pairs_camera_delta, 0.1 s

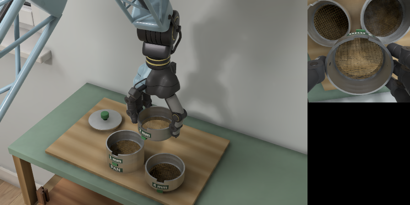R 10 46 1094, 0 80 60, -75 -40 53, 98, tips 0 -61 176, 30 54 178, 0 60 178, -30 53 178. Camera 826, 2 -81 -59

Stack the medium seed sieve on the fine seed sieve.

position x=-48 y=+7 z=-8 rotation rx=+0.0 ry=-5.9 rz=-3.7 grip=-15 thumb thumb_x=+0 thumb_y=+20 thumb_z=-1 index index_x=+0 index_y=-6 index_z=-1 middle middle_x=+0 middle_y=-18 middle_z=-1 ring ring_x=+0 ring_y=-8 ring_z=-1
